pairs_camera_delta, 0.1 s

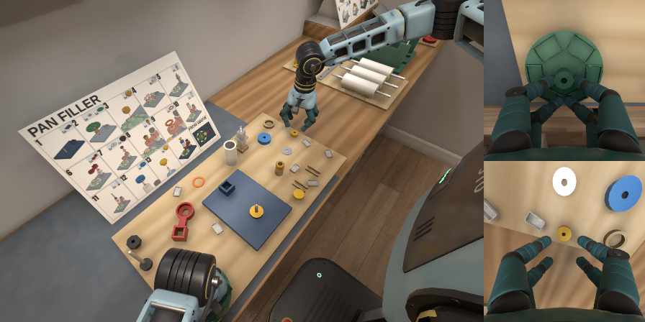R 184 -129 788, 4 61 79, -91 -30 28, 37, tips 19 -26 131, 19 27 131, -19 27 131, -19 -26 131. L -68 293 502, 4 61 79, 67 -60 44, 20, tips 18 17 131, 19 -19 131, -19 -8 131, -19 7 131. Base. Camera 608, -3 -61 -79

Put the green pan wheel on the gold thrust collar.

R: position x=+0 y=+0 z=+0 grip=+1 thumb thumb_x=+0 thumb_y=+0 thumb_z=+0 index index_x=+0 index_y=+0 index_z=+0 middle middle_x=+0 middle_y=+0 middle_z=+0 ring ring_x=+0 ring_y=+0 ring_z=+0 | L: position x=+1 y=-16 z=-16 rotation rx=+0.1 ry=+1.6 rz=+1.9 grip=-15 thumb thumb_x=+0 thumb_y=-8 thumb_z=-3 index index_x=+0 index_y=+13 index_z=-4 middle middle_x=+0 middle_y=+15 middle_z=-7 ring ring_x=+0 ring_y=-14 ring_z=-7 | base forward=+0 left=+0 turn_left=+0.0
